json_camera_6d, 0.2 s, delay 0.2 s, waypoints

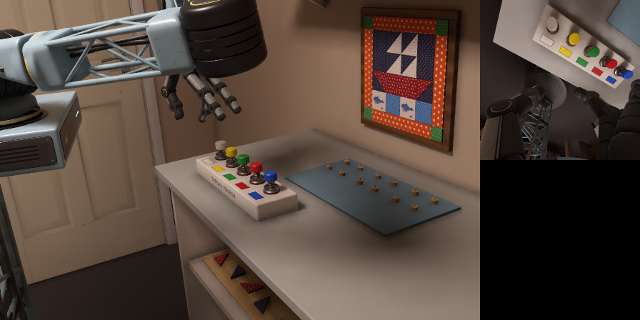R -125 -119 1282, 9 93 35, 80 14 -59, 54, tips 0 -40 175, 30 125 157, 0 37 178, -30 124 157. Base. Camera 541, -8 -93 -35
{"arm": {"position": [-0.125, -0.119, 1.282], "rotation": [0.599, -0.327, 0.731, 0.796, 0.141, -0.588], "gripper": 0.054, "thumb": [0.000, -0.040, 0.175], "index": [0.030, 0.125, 0.157], "middle": [0.000, 0.037, 0.178], "ring": [-0.030, 0.124, 0.157]}, "base": [0.000, 0.000, 0.000]}

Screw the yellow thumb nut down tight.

{"done": true}
